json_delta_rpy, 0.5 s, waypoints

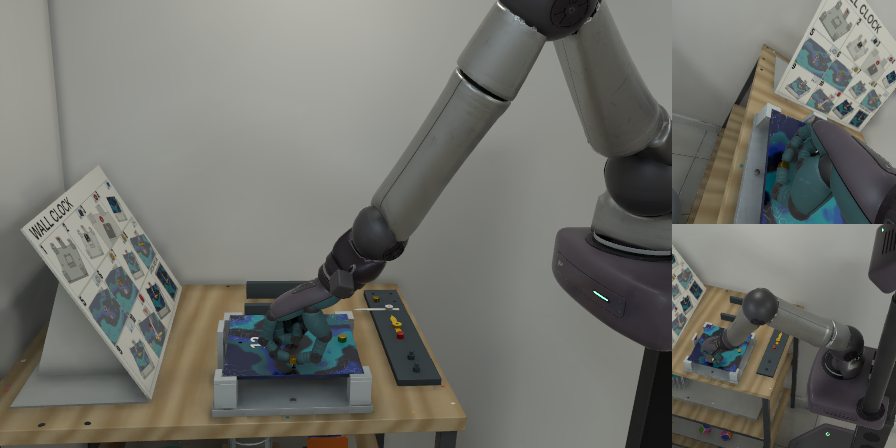R 555 -6 903, 0 0 -100, 94 -35 0, 3, tips 18 34 106, 18 58 108, 7 44 65, -10 42 58, -22 41 52. Base. Camera 599 789 1352, -12 -95 -28, -99 11 4

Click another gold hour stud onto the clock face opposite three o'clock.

{"arm": {"position": {"x": -0.1, "y": -1.4, "z": -6.6}, "rotation": {"roll": 0.1, "pitch": 0.0, "yaw": 0.0}, "grip": 0.00, "thumb": {"thumb_x": -0.1, "thumb_y": 2.9, "thumb_z": -0.9}, "index": {"index_x": 1.0, "index_y": -5.2, "index_z": -3.0}, "middle": {"middle_x": 0.0, "middle_y": 1.0, "middle_z": -1.7}, "ring": {"ring_x": -0.9, "ring_y": 0.1, "ring_z": -1.0}, "little": {"little_x": 0.0, "little_y": 0.0, "little_z": -1.0}}, "base": {"forward": 0.1, "left": 0.1, "turn_left": 0.0}}
